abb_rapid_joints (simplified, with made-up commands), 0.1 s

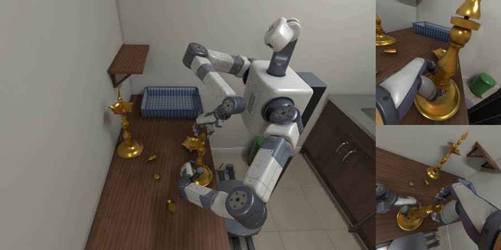R joints 108 -12 -96 110 85 -107 148, 350 109 1098, 0 0 -100, 86 -50 0, 27, tips 15 24 124, 24 66 125, 7 66 125, -10 43 56, -22 42 51. L joints 59 51 -105 92 -28 44 123, 354 112 851, -63 -44 -64, -50 86 -10, 40, tips 15 -19 124, 23 -77 126, 7 -70 125, -10 -43 56, -22 -42 51. Torso joints 769. Base. Camera 476 770 1721, -6 -76 -64, -100 5 4
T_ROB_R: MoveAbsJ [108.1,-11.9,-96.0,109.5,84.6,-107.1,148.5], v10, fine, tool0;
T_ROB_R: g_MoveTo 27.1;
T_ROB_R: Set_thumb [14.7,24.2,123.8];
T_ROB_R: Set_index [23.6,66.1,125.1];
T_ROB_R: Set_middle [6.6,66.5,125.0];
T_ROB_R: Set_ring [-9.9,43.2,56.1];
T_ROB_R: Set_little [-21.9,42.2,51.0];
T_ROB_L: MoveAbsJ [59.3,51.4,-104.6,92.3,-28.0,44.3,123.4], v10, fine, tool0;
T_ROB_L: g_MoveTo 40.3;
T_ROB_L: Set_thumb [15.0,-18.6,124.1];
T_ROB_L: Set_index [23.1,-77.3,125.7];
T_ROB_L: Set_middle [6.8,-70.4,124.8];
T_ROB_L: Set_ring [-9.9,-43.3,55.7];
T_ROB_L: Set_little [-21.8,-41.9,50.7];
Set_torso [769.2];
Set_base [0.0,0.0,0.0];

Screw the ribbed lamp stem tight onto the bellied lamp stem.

T_ROB_R: MoveAbsJ [108.4,-10.1,-96.1,112.0,82.4,-105.4,144.2], v100, fine, tool0;
T_ROB_R: g_MoveTo 13.4;
T_ROB_R: Set_thumb [14.7,25.7,123.9];
T_ROB_R: Set_index [23.7,66.1,125.1];
T_ROB_R: Set_ring [-10.1,43.5,56.0];
T_ROB_R: Set_little [-21.6,42.2,50.9];
T_ROB_L: MoveAbsJ [59.9,51.0,-105.2,92.6,-28.6,43.7,124.7], v30, fine, tool0;
T_ROB_L: g_MoveTo 25.3;
T_ROB_L: Set_thumb [20.8,-51.0,114.7];
T_ROB_L: Set_index [21.6,-58.5,122.1];
T_ROB_L: Set_middle [5.6,-54.5,119.0];
T_ROB_L: Set_ring [-10.1,-43.5,55.5];
T_ROB_L: Set_little [-21.1,-41.1,51.4];
Set_base [0.0,0.1,0.0];
